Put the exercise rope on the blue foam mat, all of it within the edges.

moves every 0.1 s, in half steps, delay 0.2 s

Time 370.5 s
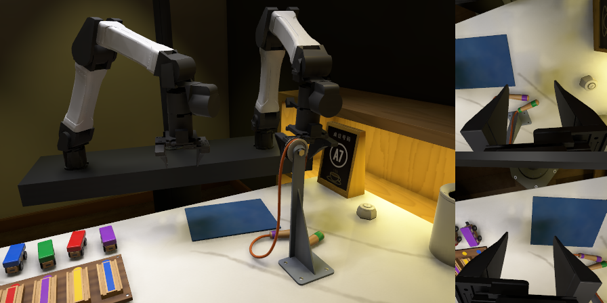C519 R469580454500600499596500527075 L543580462499600499596501526075

hold
R489500496 L497500497496500499500
R471502491 L495498490490500497495
R449502488 L487494481483500494500
R432496482 L481490473473500493496
R425490478 L478488465467498491500
R423490477 L477488459464498488496
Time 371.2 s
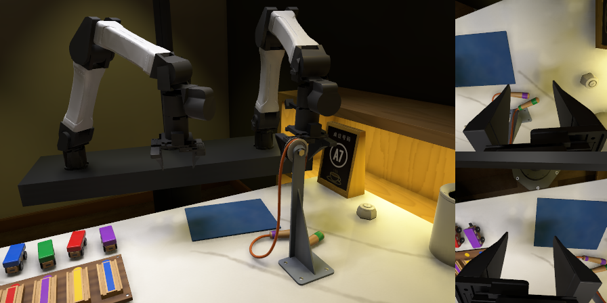C519 R465581453499600500596501527075 L542580460501600494597501526070

R421492479 L476488457462498488500
R420496481 L476490457460498487496
R420496481 L477490459458498488500
R423496479 L477490459458498488496
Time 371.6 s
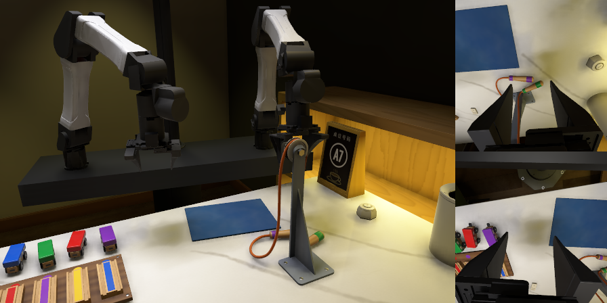C519 R451580449500600500596501527075 L538578453507596473597501526062

R425496480 L477488459459498489500
R425498480 L478488457460498487497
R424498482 L478486457459498489500
R426500480 L478484457459498489495
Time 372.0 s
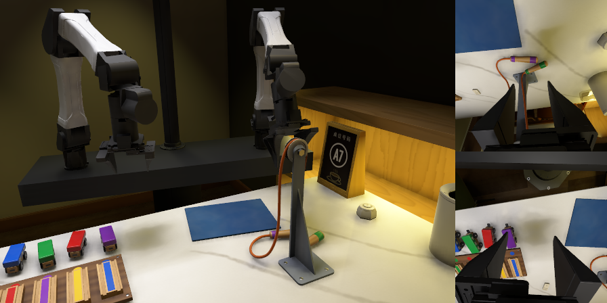C519 R437580445499600500596501527075 L534576445514585449596500527054

R432500482 L478484457459496489500
R440500485 L476484458459496489497
R457498490 L475484460459498489500
L476482463459498491496
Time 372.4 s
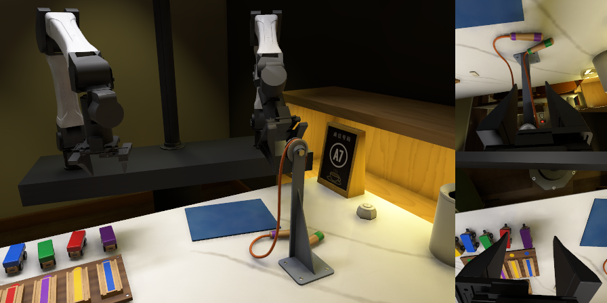C519 R423580441499600499596501527075 L530574437521568430596499528046

L479482462459498491500
L477486459459498489496
L479492462464500488500
L479496466466500487500
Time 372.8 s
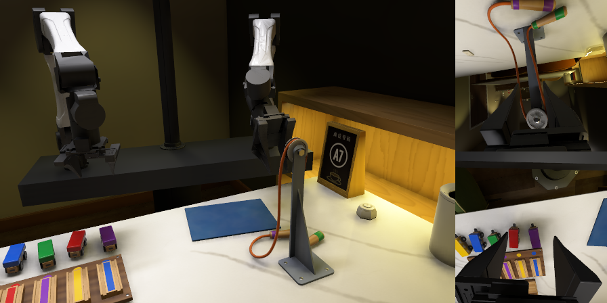C519 R418580440499600499596501527075 L526570429526546415596501529039

L483498475472498489500
L484502484480498491500
L490504493487498494500
hold
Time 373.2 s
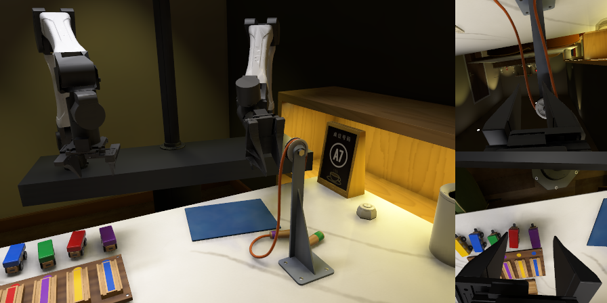C519 R418580440499600499596501527075 L522567422529523407595501530035

hold
hold
L502510501503500497497
L506512487
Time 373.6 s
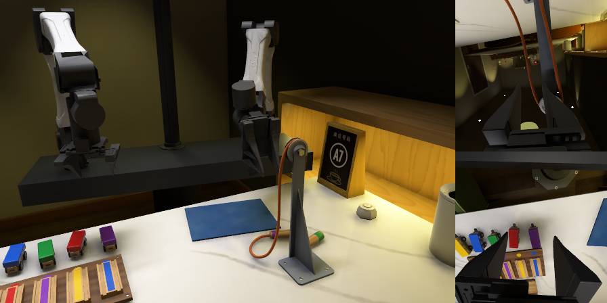C519 R418580440499600499596501527075 L520566420530516406595501530035

L509512467503500499497
L511506445
L516498432
L516498436
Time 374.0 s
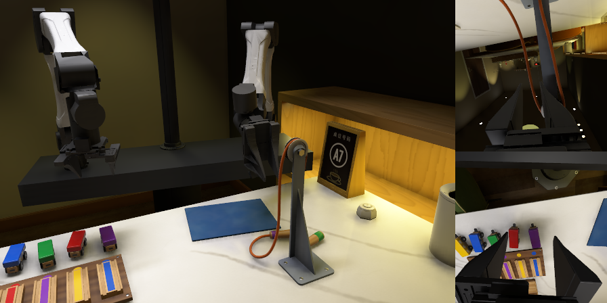C519 R418580440499600499596501527075 L522569417530518406595500530030

L513500447
L509502467
hold
hold
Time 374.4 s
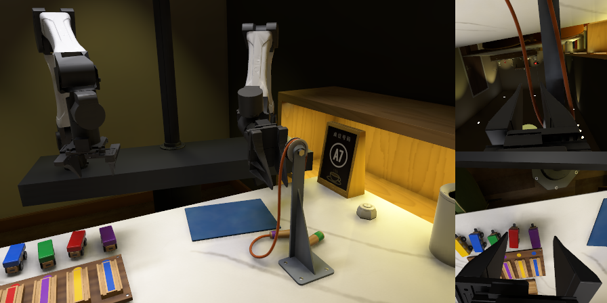C519 R418580440499600499596501527075 L524568407530517406595501530030

L502506494503500497470
hold
hold
hold
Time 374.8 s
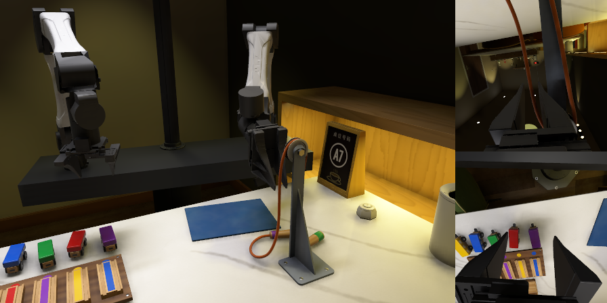C519 R418580440499600499596501527075 L524568406530517406595501531012

L503504497503502499500
hold
hold
hold
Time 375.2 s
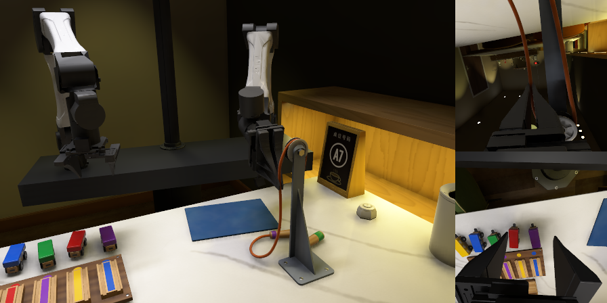C519 R418580440499600499596501527075 L524568406530517406595501530004

L489490490
L475474481
L463456471
L453438470
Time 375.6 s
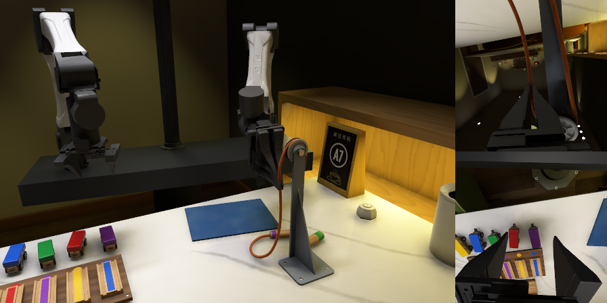C519 R418580440499600499596501527075 L523568405529518406595501530004

L464422480
L485412493
L515408513
L533412528
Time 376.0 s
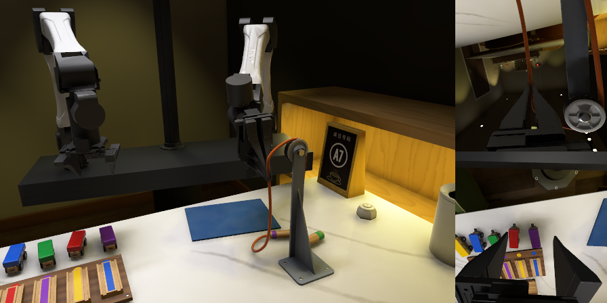C519 R418580440499600499596501527075 L517560401529519406596498530004

L549424537497500503500
L553438544503498503500
L535448560508498502500
L514450568510498503500
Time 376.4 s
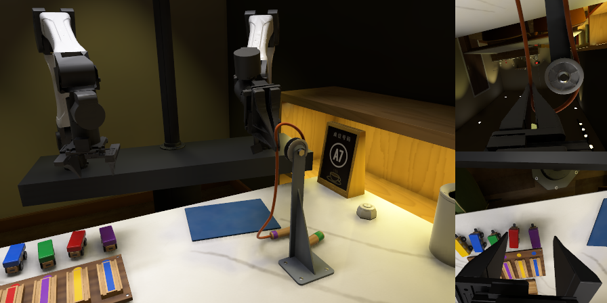C519 R418580440499600499596501527075 L524545406529519406595500530004

L513440565509494505500
L518432561509494505500
L528416551507494504500
L533404546503496505500
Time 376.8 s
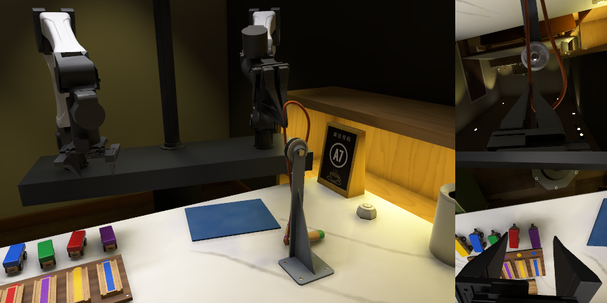C519 R418580440499600499596501527075 L528538418531527409595499532004

L541398549503498505500
L544398554503502505500
L542404553505506504500
L538410550504512501500
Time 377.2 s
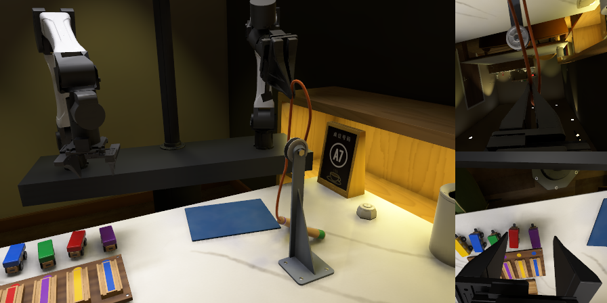C519 R418580440499600499596501527075 L534524427532534411594499534004

L528420551503516497500
L514432553500520494500
L494446551499524491500
L480456548497530489500
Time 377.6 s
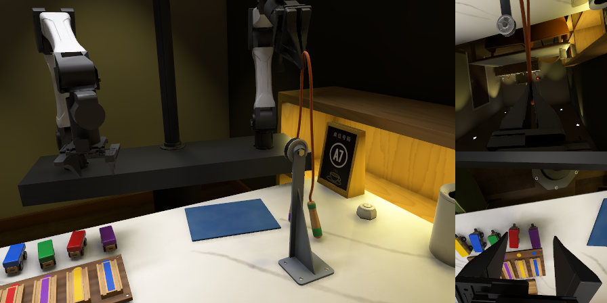C519 R418580440499600499596501527075 L540511436525538411596497526004

L462468547496534486500
L452478545495536484500
L440486548495536482500
L432498549497538482500
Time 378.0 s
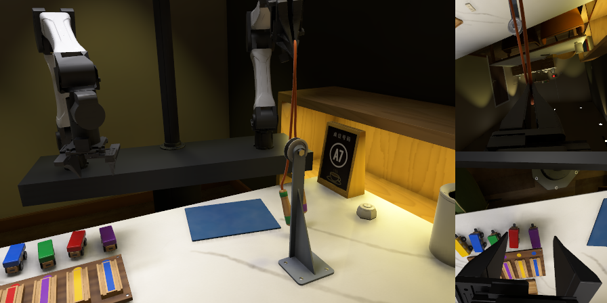C519 R418580440499600499596501527075 L535506444511538408599490508004

L425506549500540481500
L428508546500540481500
L433506544497538482500
L440504542497536484500
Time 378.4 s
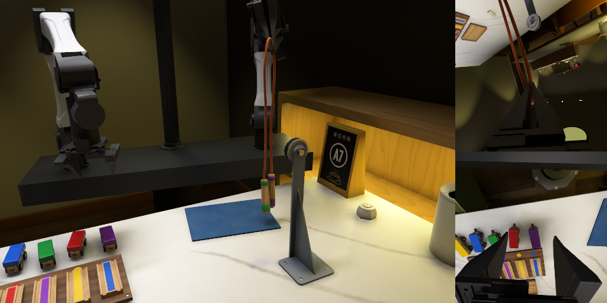C519 R418580440499600499596501527075 L523505453493537407597479485004

L446502537496534486500
L452502531495530488500
L462504526497524491500
L470504520498520493500
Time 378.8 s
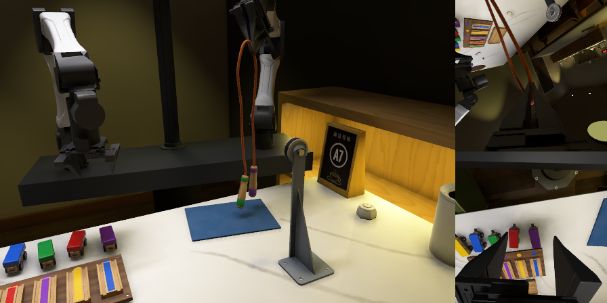C519 R418580440499600499596501527075 L512505460477537410589470465004

L481502515498514493500
L486502510497510495500
hold
hold
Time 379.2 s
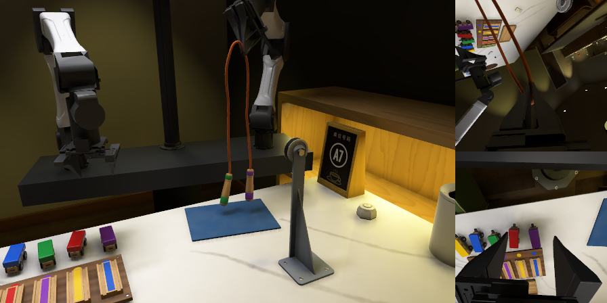C519 R418580440499600499596501527075 L507506463469537412583466456004

hold
hold
hold
hold
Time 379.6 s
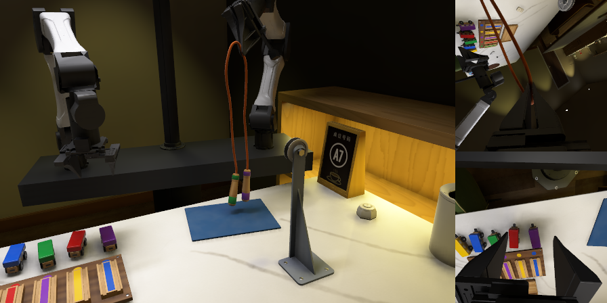C519 R418580440499600499596501527075 L506506463468537413583466455004

hold
hold
hold
hold
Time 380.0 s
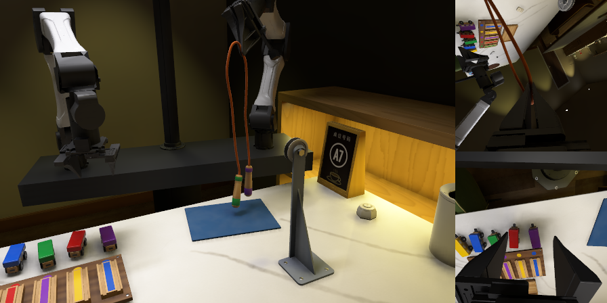C519 R417580440499600499596501527075 L506506463468537413583466455004

hold
hold
hold
hold
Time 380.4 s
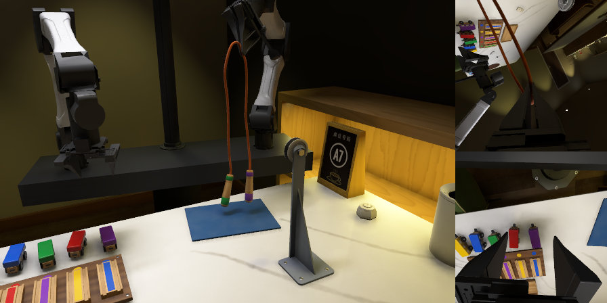C519 R417580440499600499596501527075 L506506463468537413583466455004

hold
hold
hold
hold
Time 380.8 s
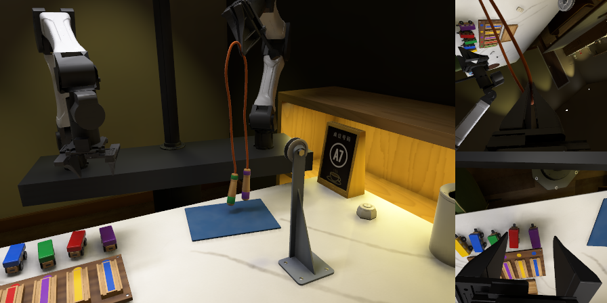C519 R417580440499600499596501527075 L506506463468537413583466455004

hold
hold
hold
hold
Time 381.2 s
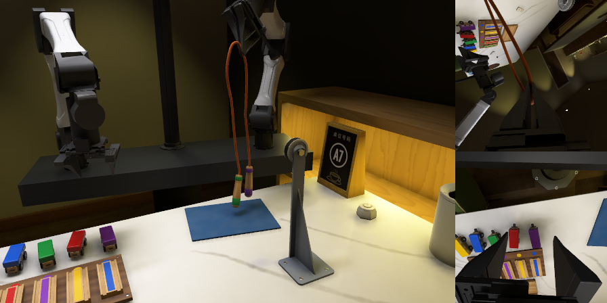C519 R417580440499600499596501527075 L506506463468537413583466455004

hold
hold
hold
hold
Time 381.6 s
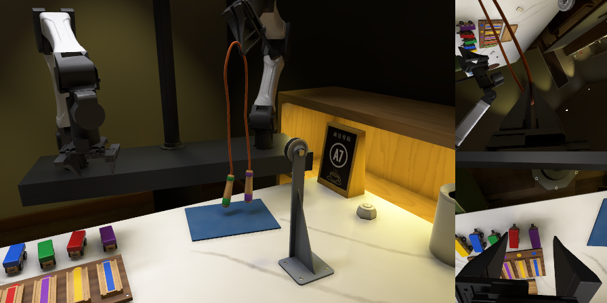C519 R417580440499600499596501527075 L506506463468537413583466455004

hold
hold
hold
hold
